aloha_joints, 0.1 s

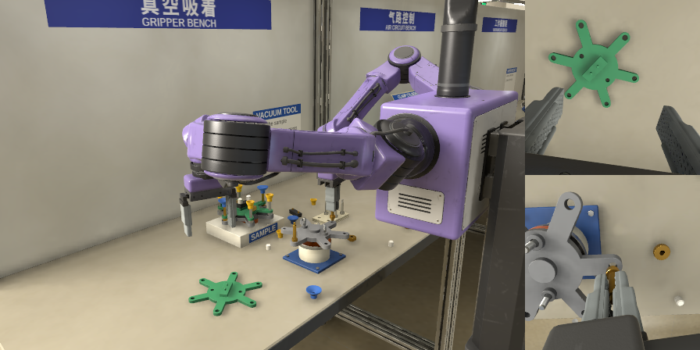R joints 121 25 51 121 -57 -66 94, 381 -73 137, 0 0 -100, 9 -100 0, 8. L joints 128 72 49 114 -52 -97 44, 449 337 197, 0 0 -100, 40 92 0, 94. Torso joints 835. Base. Camera -254 926 585, 64 -71 -29, -75 -67 -3
[2.233, 1.259, 0.848, 1.997, -0.913, -1.701, 0.764, 1.00, 2.113, 0.439, 0.894, 2.113, -0.994, -1.154, 1.643, 0.08, 0.835, 0.000, 0.000, 0.000]

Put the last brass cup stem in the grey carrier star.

[2.234, 1.260, 0.848, 1.997, -0.914, -1.701, 0.764, 1.00, 2.090, 0.424, 0.878, 2.105, -1.030, -1.127, 1.648, 0.00, 0.835, 0.000, 0.000, 0.000]
